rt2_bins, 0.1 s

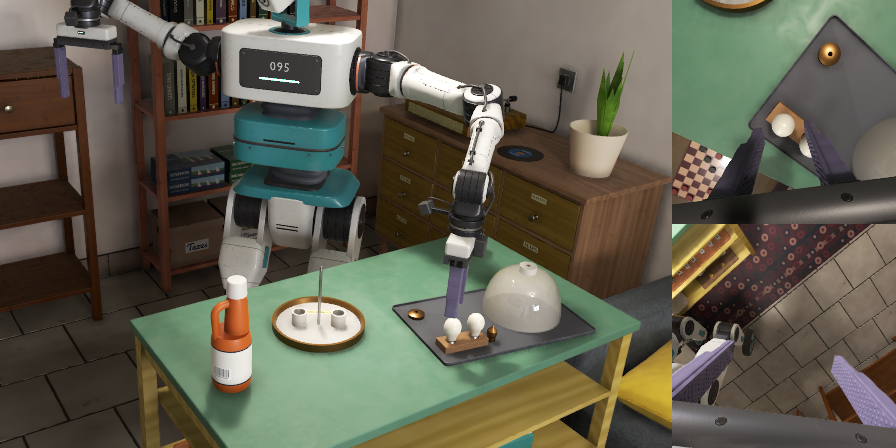R 280 -424 375, 0 0 -100, 0 -100 0, 128. L 525 492 106, -1 -1 -100, -99 11 1, 53. Base. Camera 1951 534 914, -89 -19 -42, -23 97 5

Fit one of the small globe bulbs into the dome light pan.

0 128 128 128 128 128 128 0 128 128 127 128 128 128 150 128 128 128
